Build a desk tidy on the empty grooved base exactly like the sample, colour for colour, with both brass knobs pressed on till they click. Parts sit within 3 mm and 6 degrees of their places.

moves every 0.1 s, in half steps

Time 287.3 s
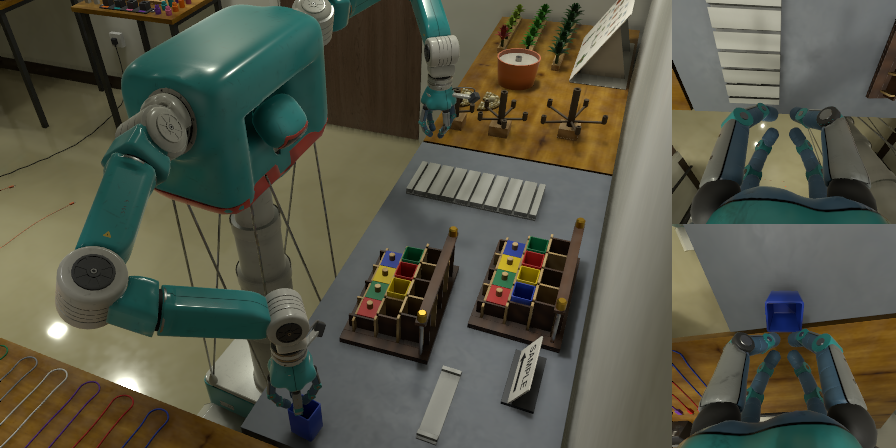C538 R470731419500600499522499402017t500485623i515500623m500515623r485500623e404649411 L554702598500600500539500408023t500518623i518500623m500482623r482500623e536618661

hold
R498500501
R498506501
R500516500
R500528500501498502500
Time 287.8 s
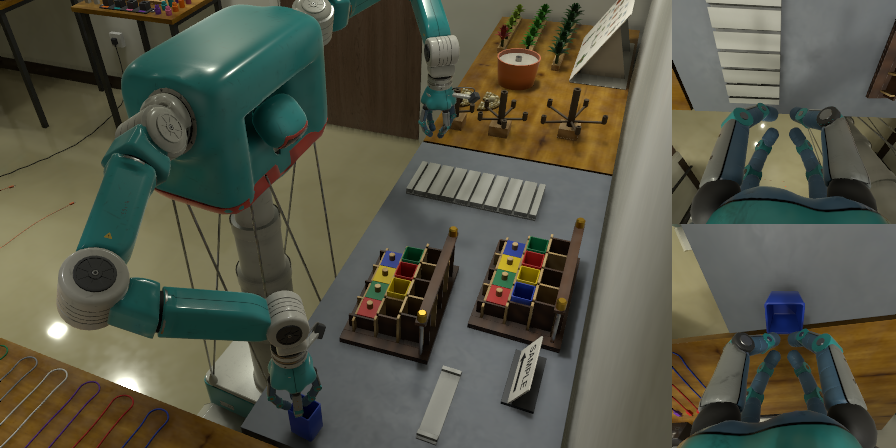C538 R470732419500600499522499402017t500485623i515500623m500515623r485500623e404651411 L554702598500600500539500408023t500518623i518500623m500482623r482500623e536618661

R500534500
R500534500502498499500
R500528500
R500518500
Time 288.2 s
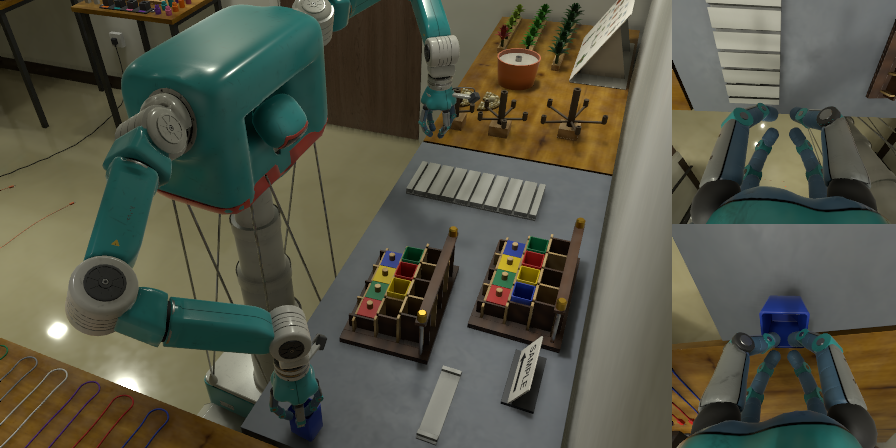C538 R471740419500600501523501403017t500485623i515500623m500515623r485500623e406655412 L554702598500600500539500408023t500518623i518500623m500482623r482500623e536618661

R498512501
hold
hold
Rt500504500i497500500m500496500r504500500
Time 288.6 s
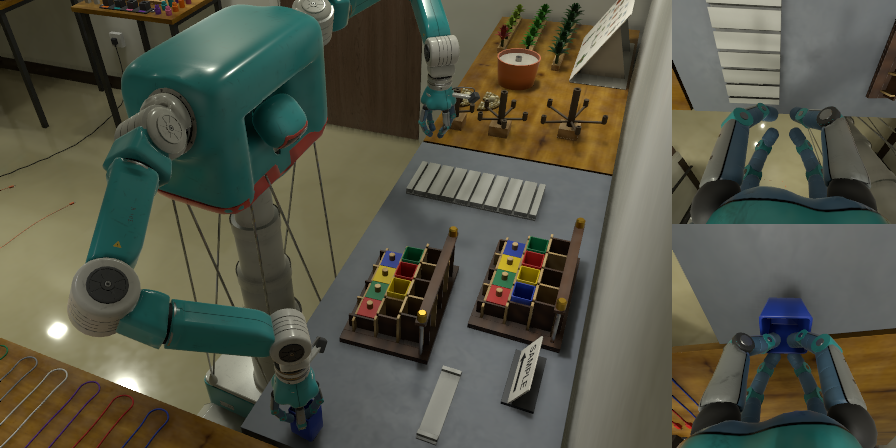C538 R471742419500600501523500403016t500485623i514500623m500515623r485500623e406656412 L554702598500600500539500408023t500518623i518500623m500482623r482500623e536618661

Ri496500500m500495500r505500500
Rt500505500m500495500r505500500
Rt500505500i496500500m500494500r505500500
Rt500505500i496500500m500494500r505500500
